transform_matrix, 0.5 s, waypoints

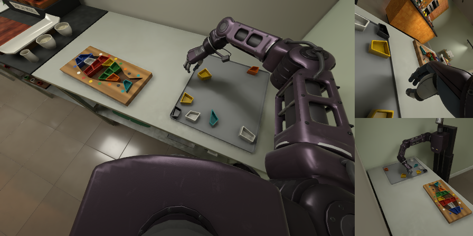R 566 -17 79, 17 12 -98, -35 94 5, 14, tips 13 26 104, 20 53 106, 5 53 106, -9 34 55, -18 33 50. Base. Camera 111 5 504, 41 4 -91, 11 -99 0
matrix: -0.922 -0.349 0.170 0.566 -0.333 0.936 0.116 -0.017 -0.199 0.050 -0.979 0.079; gripper: 0.014; thumb: 0.013 0.026 0.104; index: 0.020 0.053 0.106; middle: 0.005 0.053 0.106; ring: -0.009 0.034 0.055; little: -0.018 0.033 0.050
base: 0.000 0.000 0.000

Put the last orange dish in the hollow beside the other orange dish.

matrix: -0.954 0.258 0.154 0.626 0.263 0.965 0.013 -0.115 -0.145 0.053 -0.988 0.079; thumb: 0.012 0.025 0.104; middle: 0.005 0.053 0.105
